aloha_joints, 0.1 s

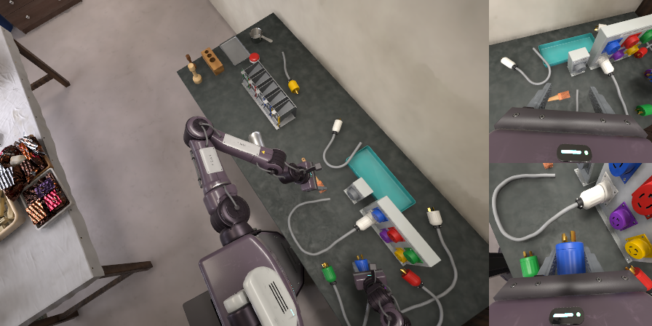R joints 13 46 -34 105 -59 -26 32, 431 -132 140, 22 45 -87, 95 -30 8, 49. L joints 57 89 -85 134 -24 -28 92, 445 244 279, 63 -23 -75, -34 -94 0, 74. Torso joints 899. Base. Camera 170 75 1393, 2 33 -94, 89 -44 -13
[0.999, 1.559, -1.491, 2.336, -0.420, -0.490, 1.602, 0.67, 0.220, 0.797, -0.592, 1.828, -1.037, -0.447, 0.550, 0.44, 0.899, 0.000, 0.000, 0.000]

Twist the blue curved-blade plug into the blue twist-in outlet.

[0.999, 1.558, -1.491, 2.336, -0.420, -0.491, 1.603, 0.67, 0.158, 0.786, -0.596, 1.928, -0.896, -0.604, 0.600, 0.35, 0.899, 0.000, 0.000, 0.000]
